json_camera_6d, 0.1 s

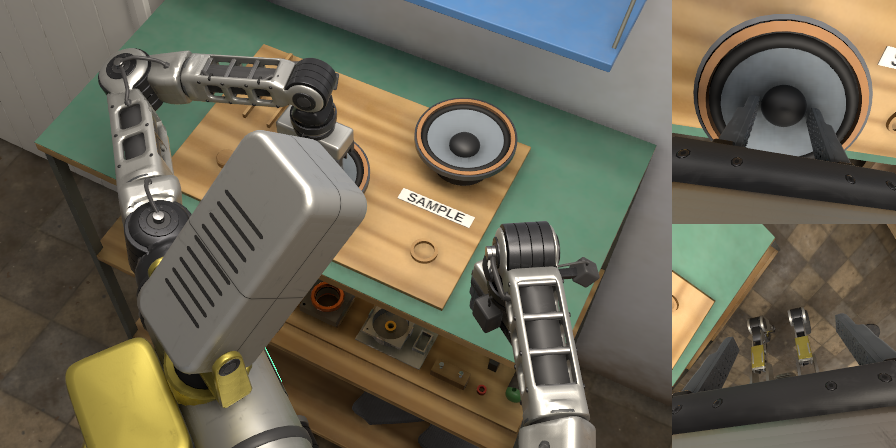R 211 146 1192, 3 56 83, 43 74 -52, 110. L -29 -81 1510, 3 56 83, 86 40 -31, 55. Base. Camera 1279, -3 -56 -83
{"right": {"position": [0.211, 0.146, 1.192], "rotation": [0.902, -0.369, 0.223, 0.431, 0.740, -0.516], "gripper": 0.110}, "left": {"position": [-0.029, -0.081, 1.510], "rotation": [0.505, -0.724, 0.471, 0.863, 0.403, -0.306], "gripper": 0.055}, "base": [0.000, 0.000, 0.000]}

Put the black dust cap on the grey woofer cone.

{"right": {"position": [0.211, 0.146, 1.192], "rotation": [0.902, -0.369, 0.223, 0.431, 0.740, -0.516], "gripper": 0.110}, "left": {"position": [-0.029, -0.084, 1.504], "rotation": [0.505, -0.724, 0.471, 0.863, 0.403, -0.304], "gripper": 0.055}, "base": [0.000, 0.000, 0.000]}
